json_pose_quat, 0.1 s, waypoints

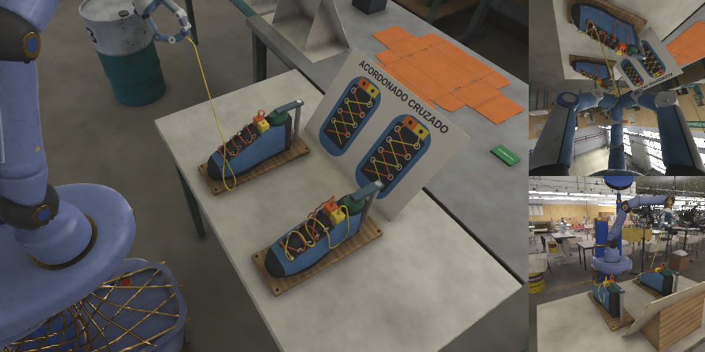R 517 159 388, 41 -59 -70, 87 3 49, 0, tips 0 -10 133, 9 6 133, -3 2 132. Base. Camera 282 -612 856, 31 53 -79, 86 -51 0
{"arm": {"position": [0.517, 0.159, 0.388], "rotation": [0.388, 0.695, 0.604, -0.040], "gripper": 0.000, "thumb": [0.000, -0.010, 0.133], "index": [0.009, 0.006, 0.133], "middle": [-0.003, 0.002, 0.132]}, "base": [0.000, 0.000, 0.000]}

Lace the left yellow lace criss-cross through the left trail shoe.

{"arm": {"position": [0.511, 0.181, 0.505], "rotation": [0.360, 0.519, 0.775, 0.028], "thumb": [0.000, -0.005, 0.130], "index": [0.002, 0.001, 0.127], "middle": [0.003, -0.001, 0.127]}}
